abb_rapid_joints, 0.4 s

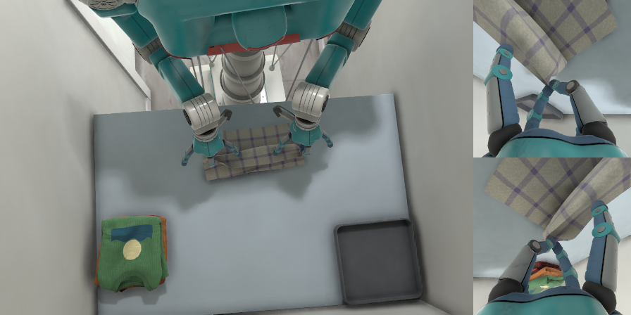R joints -6 -3 -29 125 -16 -99 19, 338 -146 885, 40 -1 -92, 92 1 40, 0, tips 0 -1 122, 76 0 122, 0 7 123, -76 0 122. L joints 3 1 -37 119 -12 -102 33, 350 108 887, 40 1 -92, -92 1 -40, 0, tips 0 3 122, 75 0 122, 0 -5 122, -76 0 122. Torso joints 554. Base. Camera 482 -100 1932, -13 2 -99, 16 99 0
T_ROB_R: MoveAbsJ [-6.3,-3.4,-28.6,124.5,-16.2,-98.7,19.4], vmax, fine, tool0;
T_ROB_R: g_MoveTo 0.0;
T_ROB_R: Set_thumb [0.0,-0.5,122.2];
T_ROB_R: Set_index [75.6,0.0,121.9];
T_ROB_R: Set_middle [0.0,7.0,123.3];
T_ROB_R: Set_ring [-75.9,0.0,121.9];
T_ROB_L: MoveAbsJ [3.2,1.4,-37.1,119.3,-12.3,-101.8,33.4], vmax, fine, tool0;
T_ROB_L: g_MoveTo 0.0;
T_ROB_L: Set_thumb [0.0,3.3,122.1];
T_ROB_L: Set_index [75.4,0.0,122.0];
T_ROB_L: Set_middle [0.0,-4.6,121.7];
T_ROB_L: Set_ring [-75.6,0.0,121.6];
Set_torso [553.8];
Set_base [0.0,0.0,0.0];

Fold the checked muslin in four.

T_ROB_R: MoveAbsJ [-6.0,-3.8,-27.7,122.4,-15.1,-99.5,19.2], vmax, fine, tool0;
T_ROB_R: Set_thumb [0.0,30.2,92.1];
T_ROB_R: Set_index [75.8,0.0,121.9];
T_ROB_R: Set_middle [0.0,-34.8,75.2];
T_ROB_R: Set_ring [-76.4,0.0,121.7];
T_ROB_L: MoveAbsJ [3.6,0.7,-35.7,116.7,-10.4,-102.2,32.9], vmax, fine, tool0;
T_ROB_L: Set_thumb [0.0,-27.4,93.1];
T_ROB_L: Set_index [75.3,0.0,121.4];
T_ROB_L: Set_middle [0.0,34.6,76.4];
T_ROB_L: Set_ring [-75.1,0.0,122.1];
